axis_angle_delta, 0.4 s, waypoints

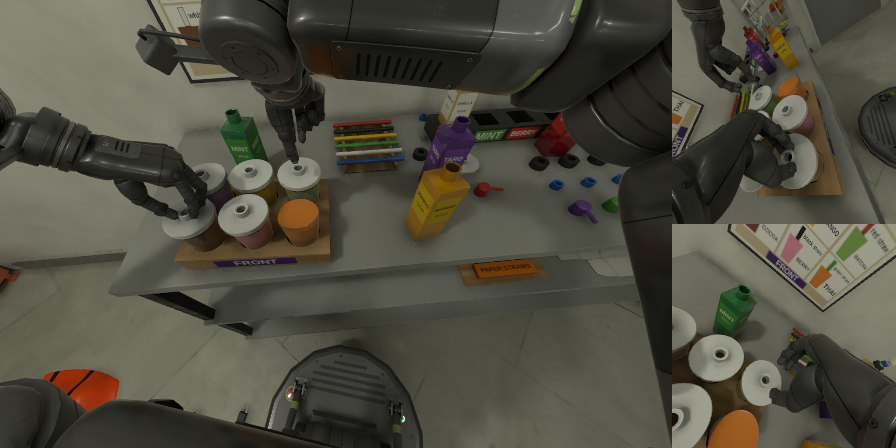R 478 151 181, 0 0 -100, 98 18 0, 37, tips 15 20 124, 24 73 126, 6 73 125, -10 40 66, -22 39 60. L 349 313 133, 0 -1 -100, -50 86 -1, 16, tips 14 -24 124, 24 -53 125, 6 -56 125, -10 -43 56, -22 -42 51. Base. Head 10 45. Camera 168 17 426, 54 12 -83, 17 -98 -3

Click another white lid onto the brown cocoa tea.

right position: 4.9 -6.6 1.1; rotation: -0.02 0.01 1.00 6.3; gripper: 3.8; thumb: 0.0 0.0 0.0; index: 0.0 0.0 0.0; middle: 0.0 0.1 0.0; ring: 0.0 0.0 0.0; little: 0.0 0.0 0.0
left position: 0.0 0.0 -0.1; rotation: 0.65 0.74 -0.20 0.2; gripper: 2.1; thumb: 0.0 0.3 0.0; index: -0.1 -0.2 0.0; middle: 0.0 -0.3 0.0; ring: 0.0 0.0 0.0; little: 0.0 0.0 0.0
base: 0.0 0.0 0.0
head: -0.1 0.0
